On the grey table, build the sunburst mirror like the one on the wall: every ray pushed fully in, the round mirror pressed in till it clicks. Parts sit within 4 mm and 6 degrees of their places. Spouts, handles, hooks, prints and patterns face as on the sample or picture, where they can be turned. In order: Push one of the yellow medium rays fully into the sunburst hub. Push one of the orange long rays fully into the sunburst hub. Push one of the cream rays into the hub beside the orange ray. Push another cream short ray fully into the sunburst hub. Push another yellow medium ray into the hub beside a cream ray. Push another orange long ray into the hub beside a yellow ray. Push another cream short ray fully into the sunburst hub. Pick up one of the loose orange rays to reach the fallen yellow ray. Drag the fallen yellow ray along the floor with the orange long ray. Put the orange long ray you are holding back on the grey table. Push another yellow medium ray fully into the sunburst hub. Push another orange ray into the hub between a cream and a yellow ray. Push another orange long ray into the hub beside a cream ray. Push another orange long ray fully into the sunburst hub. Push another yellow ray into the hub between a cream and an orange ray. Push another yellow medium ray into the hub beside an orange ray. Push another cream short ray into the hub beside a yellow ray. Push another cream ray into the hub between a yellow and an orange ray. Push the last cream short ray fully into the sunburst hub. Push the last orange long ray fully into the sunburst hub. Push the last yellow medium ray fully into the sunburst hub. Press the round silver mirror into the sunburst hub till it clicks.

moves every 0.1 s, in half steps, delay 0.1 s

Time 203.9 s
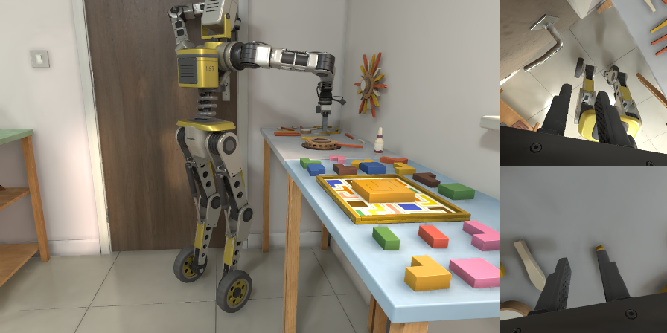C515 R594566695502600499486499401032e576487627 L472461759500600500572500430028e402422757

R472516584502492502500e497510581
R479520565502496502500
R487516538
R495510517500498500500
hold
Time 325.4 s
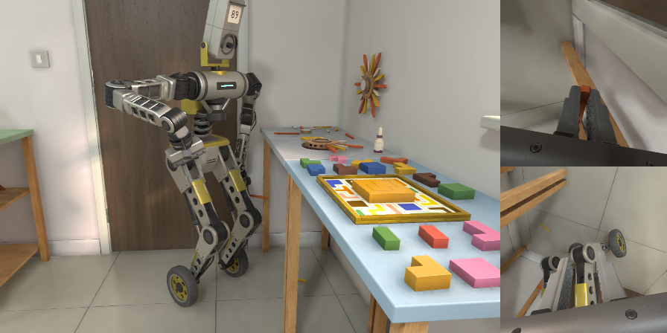C515 R457579526520592534419535454028e390514551 L497678766525592529516466593009e496558755

R500462500e500462500 L500460500e500460500
R500460500e500460500 L500460500e500460500
R500460500e500460500 L500460500e500460500
R500462500e500460500 L500462500e498460500
R500466500e500462500 L500466500e499464496
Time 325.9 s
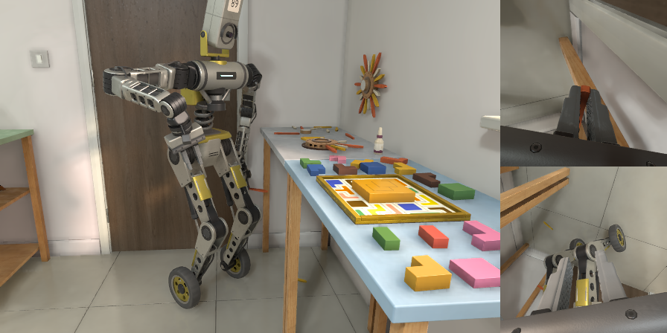C515 R457569526520592534419535454028e390504551 L497669766525592529516466593009e496547755

R500472500e502464498 L500472500e498470489
R500480500e502472498 L500480500e497478491
R500486500e500482500 L500486500e498484498
L500492500e500490502
R500496500
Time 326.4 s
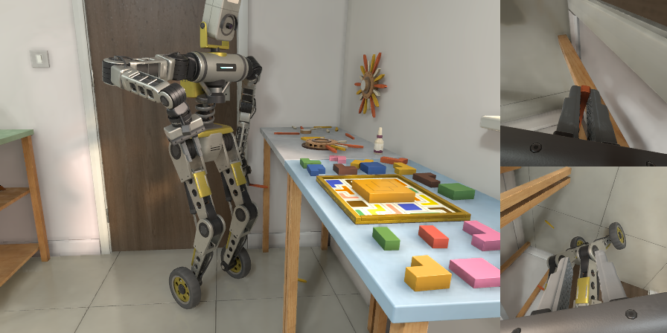C515 R457562526520592534419535454028e390495551 L497662766525592529516466593009e495540753

hold
hold
L500498498500502502500
L501498492497506504500
L503496480493512505500
L501492470488520510500
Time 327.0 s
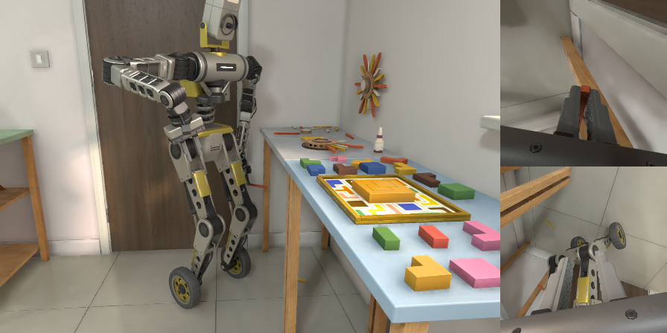C515 R457562526520592534419535454028e390495551 L497661765524593527520468593009e496539754

L494486461483526517500
L483478457480532523500e547472522
L467466456475536530500e557464524
L452452461473538538500
L434434473472538548500
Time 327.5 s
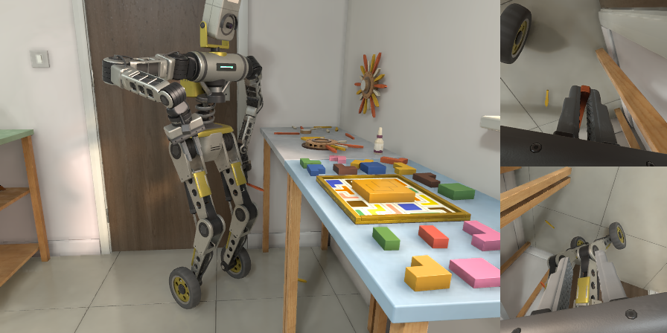C515 R457562526520592534419535454028e390495551 L492655754508600504550493586009e506533759

L420416482472538556500
L407394497473538564500
L401372508476534571500
L404356518480530572500
L413348524484524568500e573450486
